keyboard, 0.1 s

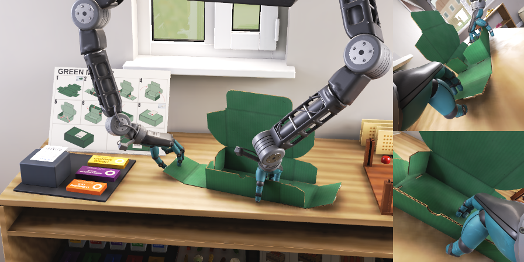R 204 849 1572, -12 99 2, 39 3 92, 67, tips 15 7 125, 24 85 125, 7 92 123, -10 40 65. L -76 838 1743, 35 92 15, -93 36 -3, 31, tips 15 -24 124, 24 -70 125, 6 -70 125, -10 -40 66. Base. Camera 867, 0 38 92, 100 -1 0

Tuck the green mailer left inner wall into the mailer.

R> x15 L> d7 r1 s4
